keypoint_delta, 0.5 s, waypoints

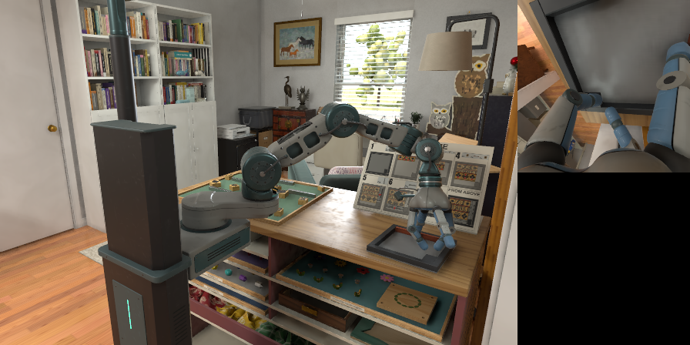R 477 456 914, -3 94 -34, 100 0 -10, 15, tips 0 -17 157, 123 0 139, 0 17 157, -124 0 138. Base. Camera 500, 0 26 97, 100 1 0

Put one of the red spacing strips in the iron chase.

R496480497496501500505500499t500499500i502500498m500500500r500500500 B500500500
